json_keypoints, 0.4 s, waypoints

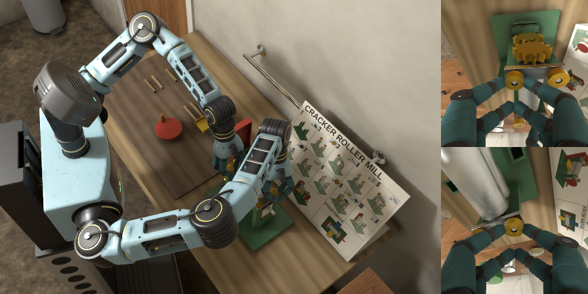R 551 -151 1015, -1 -34 -94, 100 -2 -1, 20, tips 18 -18 130, 19 17 130, -19 6 127, -19 -6 127. L 452 -41 1014, 9 -32 -94, 96 28 0, 20, tips 18 18 130, 19 -18 131, -19 -7 127, -19 6 127. Base. Camera 244 -688 2119, 15 55 -82, 96 -26 -1
{"right": {"points": [552.4, -110.3, 1128.2, 531.0, -151.1, 1015.6, 570.6, -151.7, 1015.3], "thumb": [18.1, -18.5, 130.4], "index": [18.6, 17.4, 130.5], "middle": [-18.6, 6.4, 126.7], "ring": [-18.6, -6.2, 126.6]}, "left": {"points": [441.4, -2.6, 1127.1, 471.4, -35.8, 1014.0, 433.5, -47.0, 1014.2], "thumb": [18.3, 17.7, 130.4], "index": [18.6, -18.0, 130.8], "middle": [-18.6, -6.6, 126.8], "ring": [-18.6, 6.1, 126.8]}, "base": [0.0, 0.0, 0.000]}

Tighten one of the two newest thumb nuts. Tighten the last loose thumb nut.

{"right": {"points": [571.6, -120.8, 1128.3, 532.0, -136.7, 1015.4, 547.5, -156.0, 1015.4], "thumb": [18.1, -6.9, 126.7], "index": [18.6, 1.7, 124.7], "middle": [-18.6, 1.4, 124.6], "ring": [-18.6, -2.3, 124.8]}, "left": {"points": [462.5, -6.7, 1127.2, 450.7, -46.9, 1014.1, 430.0, -33.5, 1014.1], "thumb": [18.2, 7.1, 126.7], "index": [18.6, -1.4, 124.0], "middle": [-18.6, -2.9, 125.1], "ring": [-18.6, 2.4, 125.2]}, "base": [-0.1, -0.4, -0.001]}
